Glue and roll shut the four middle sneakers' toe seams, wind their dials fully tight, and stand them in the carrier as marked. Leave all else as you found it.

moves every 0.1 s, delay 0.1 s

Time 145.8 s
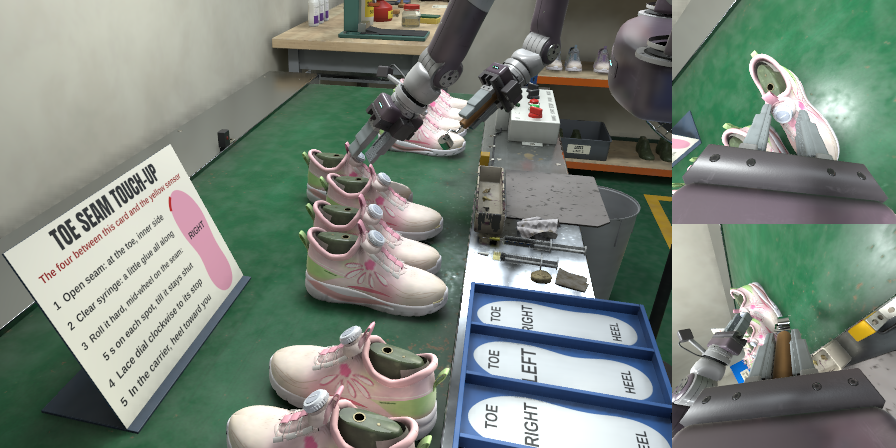C527 R569595563429560464553580527022e620493570 L514604528442580516576544548036e570499487

L502497498502498500500
L504495498504495499500
L505493497511486497500
L505493497518475495500
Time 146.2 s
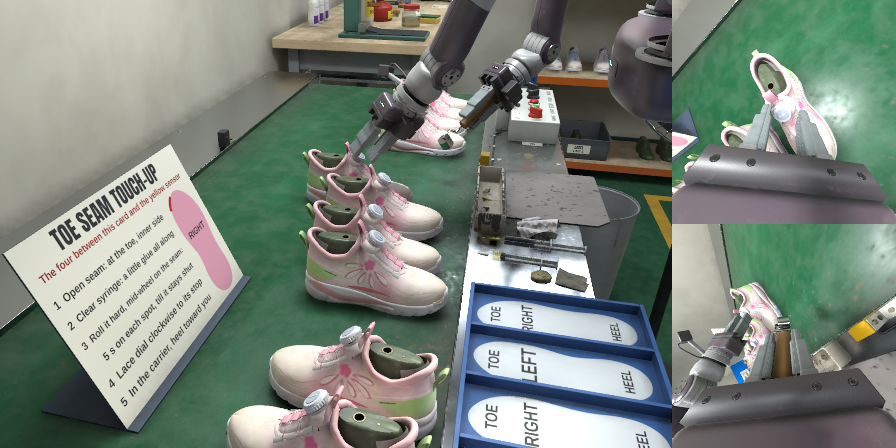C527 R569595563429560464553580527022e620493570 L514603528442580516573541554036e571498486

L505493497524467493500
L504494498526465492500
L503495498522471494500
L502497498516479496500
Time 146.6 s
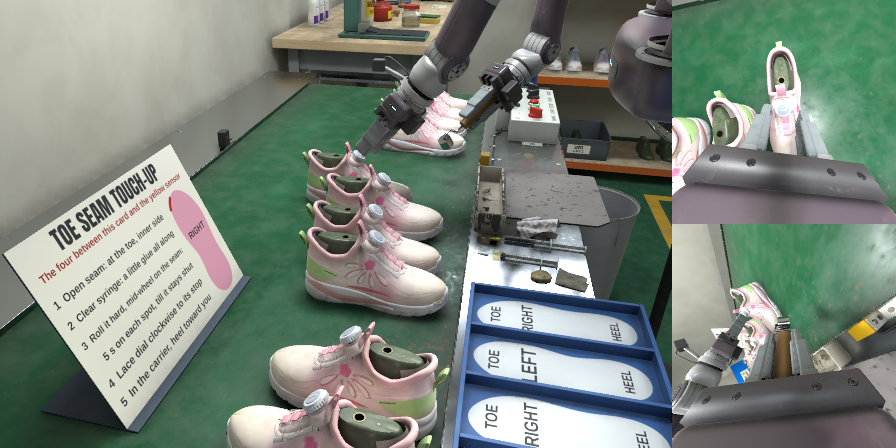C527 R569595563429560464553580527022e620493570 L516600528443580517541510591036e573498483

L501498498508489498500
L501498498503496499500
L501499498
hold
